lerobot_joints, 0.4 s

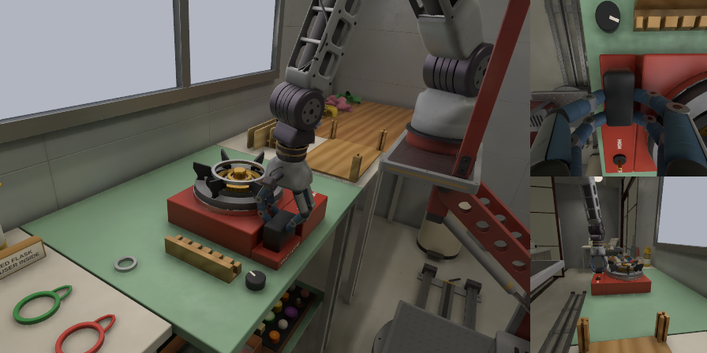R joints -63 43 116 -6 21 68, 455 426 84, 3 -3 -100, 100 1 3, 33, tips 19 -24 144, 18 26 145, -18 26 145, -18 -24 145. Torso joints 513. Base. Camera 184 1005 486, 44 -79 -43, -85 -51 6
{"j1.pos": -62.6, "j2.pos": 43.4, "j3.pos": 116.3, "j4.pos": -6.0, "j5.pos": 21.3, "j6.pos": 67.5, "grip.pos": 26, "thumb_x.pos": 18.6, "thumb_y.pos": -23.5, "thumb_z.pos": 144.1, "index_x.pos": 18.4, "index_y.pos": 25.6, "index_z.pos": 144.7, "middle_x.pos": -18.4, "middle_y.pos": 25.5, "middle_z.pos": 145.3, "ring_x.pos": -18.4, "ring_y.pos": -23.7, "ring_z.pos": 145.0, "t1.pos": 512.6, "forward.pos": 0.0, "left.pos": 0.0, "turn_left.pos": 0.0}

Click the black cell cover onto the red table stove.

{"j1.pos": -62.7, "j2.pos": 45.3, "j3.pos": 115.5, "j4.pos": -6.5, "j5.pos": 20.2, "j6.pos": 68.0, "grip.pos": 15, "thumb_x.pos": 18.7, "thumb_y.pos": 20.1, "thumb_z.pos": 116.4, "index_x.pos": 18.4, "index_y.pos": -33.3, "index_z.pos": 98.5, "middle_x.pos": -18.4, "middle_y.pos": -33.8, "middle_z.pos": 97.4, "ring_x.pos": -18.4, "ring_y.pos": 34.3, "ring_z.pos": 97.9, "t1.pos": 512.2, "forward.pos": 0.0, "left.pos": 0.0, "turn_left.pos": 0.0}
